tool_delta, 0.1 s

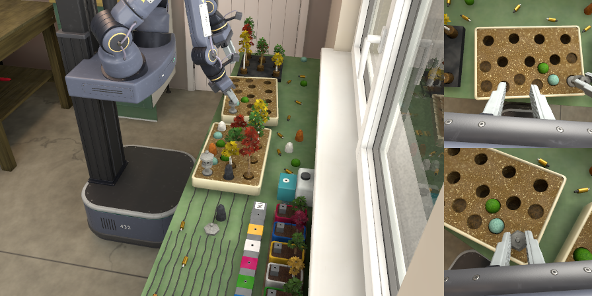R 45 816 1399, 46 87 21, 42 0 -91, 21. L 47 732 1565, 42 90 -9, -21 0 -98, 37. Base. Camera 917, 0 60 80, 100 -1 0

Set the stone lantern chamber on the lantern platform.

R500500500500499500490 L500500500
